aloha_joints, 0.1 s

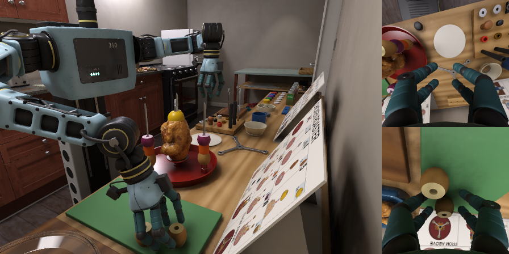R joints 78 46 -98 84 75 -51 -70, 596 -218 838, 35 15 -93, -39 92 0, 49, tips 18 -33 131, 19 33 131, -19 33 131, -19 -33 131. L joints 100 71 -90 122 97 -96 -43, 398 267 1021, 0 0 -100, 7 100 0, 27, tips 18 21 131, 19 -22 131, -19 -21 131, -19 21 131. Torso joints 699. Base. Camera 856 -477 1197, -57 75 -34, 80 60 -2
[1.739, 1.238, -1.568, 2.134, 1.701, -1.676, -0.743, 0.24, 0.018, 0.021, 0.131, 0.019, -0.022, 0.131, -0.019, -0.021, 0.131, -0.019, 0.021, 0.131, 1.354, 0.798, -1.705, 1.459, 1.305, -0.897, -1.217, 0.44, 0.018, -0.033, 0.131, 0.019, 0.033, 0.131, -0.019, 0.033, 0.131, -0.019, -0.033, 0.131, 0.699, 0.000, 0.000, 0.000]

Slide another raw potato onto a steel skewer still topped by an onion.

[1.739, 1.239, -1.568, 2.134, 1.701, -1.676, -0.743, 0.24, 0.018, 0.021, 0.132, 0.019, -0.021, 0.132, -0.019, -0.021, 0.132, -0.019, 0.021, 0.131, 1.348, 0.800, -1.706, 1.459, 1.298, -0.891, -1.214, 0.45, 0.018, -0.033, 0.131, 0.019, 0.033, 0.131, -0.019, 0.033, 0.131, -0.019, -0.034, 0.131, 0.699, 0.000, 0.000, 0.000]
